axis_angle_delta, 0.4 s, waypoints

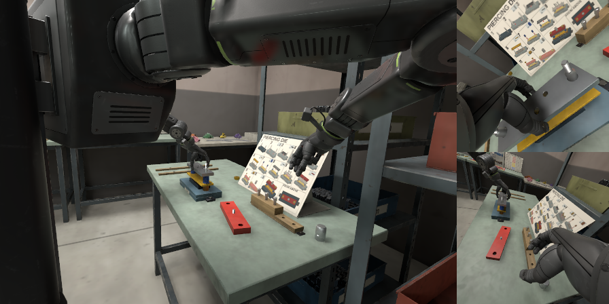R 423 -258 230, -21 31 -93, 82 57 0, 40, tips 12 13 105, 20 65 106, 5 66 106, -8 34 55, -17 33 50. L 557 263 113, -1 0 -100, -92 38 1, 56, tips 13 -5 105, 21 -73 106, 5 -73 105, -8 -34 48, -19 -34 43. Base. Camera -130 -477 372, 76 63 -18, 64 -77 4

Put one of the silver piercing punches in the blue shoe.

right position: 0.0 0.0 0.0; rotation: 0.99 0.10 0.02 0.1; gripper: 4.0; thumb: 0.0 -0.1 0.0; little: 0.0 0.0 0.0
left position: 0.0 0.0 0.0; rotation: 0.24 -0.70 0.67 0.7; gripper: 7.1; thumb: 0.0 0.8 0.0; index: -0.1 -0.7 0.0; middle: 0.0 -0.7 0.0; ring: 0.0 0.0 0.5; little: 0.1 0.1 0.3
base: 0.0 0.0 0.0
